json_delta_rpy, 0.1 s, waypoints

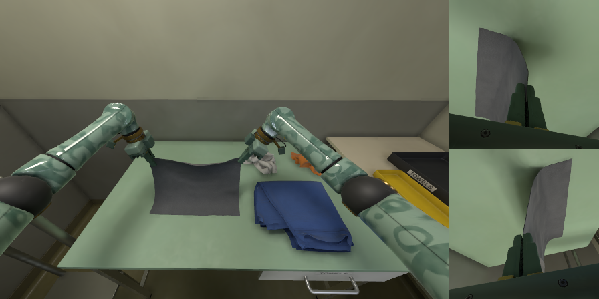R 602 -68 985, 2 54 -84, -100 5 1, 2. L 601 289 970, 1 -23 -97, 100 4 0, 2. Base. Head 0 38. Camera 152 0 1388, 79 0 -62, 0 -100 0

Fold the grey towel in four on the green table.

{"right": {"position": {"x": 4.0, "y": 0.0, "z": -30.0}, "rotation": {"roll": -0.1, "pitch": -0.3, "yaw": -0.1}, "grip": 0.03}, "left": {"position": {"x": 8.0, "y": 0.0, "z": -30.0}, "rotation": {"roll": 0.1, "pitch": -0.3, "yaw": 0.0}, "grip": 0.03}, "base": {"forward": -0.1, "left": 0.0, "turn_left": 0.0}, "head": {"pan": 0.0, "tilt": 0.4}}
